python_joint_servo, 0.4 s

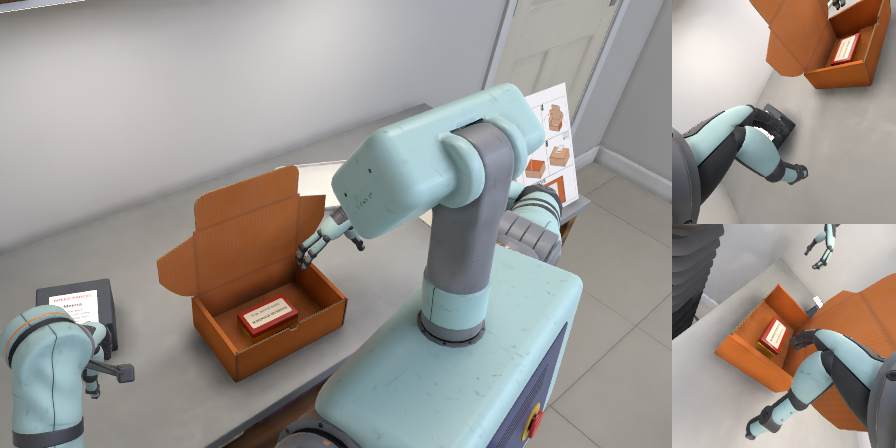R joints 12 70 -3 126 113 -82 -6, 375 -274 908, 1 -2 -100, 39 92 -1, 81, tips 13 -22 96, 18 101 97, 3 101 98. L joints 33 31 -3 126 99 -129 45, 441 177 951, 0 0 -100, -71 70 0, 50, tips 12 -8 104, 18 -71 105, 4 -71 105. Torso joints 229. Base. Camera -72 421 1669, 42 -65 -63, -79 -61 10
right.servo_j([0.201, 1.219, -0.058, 2.204, 1.968, -1.428, -0.108])
right.gripper.move(0.081)
right.move_thumb(0.013, -0.022, 0.096)
right.move_index(0.018, 0.101, 0.097)
right.move_middle(0.003, 0.101, 0.098)
left.servo_j([0.581, 0.534, -0.045, 2.206, 1.734, -2.253, 0.788])
left.gripper.move(0.050)
left.move_thumb(0.012, -0.008, 0.104)
left.move_index(0.018, -0.071, 0.105)
left.move_middle(0.004, -0.071, 0.105)
torso.move(0.229)
base.move(0.000, 0.000, 0.000)

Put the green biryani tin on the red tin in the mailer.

right.servo_j([-0.089, 1.269, 0.232, 2.128, 1.953, -1.385, -0.143])
right.move_thumb(0.012, -0.023, 0.096)
left.servo_j([0.584, 0.536, -0.046, 2.205, 1.736, -2.254, 0.791])
left.move_index(0.018, -0.070, 0.105)
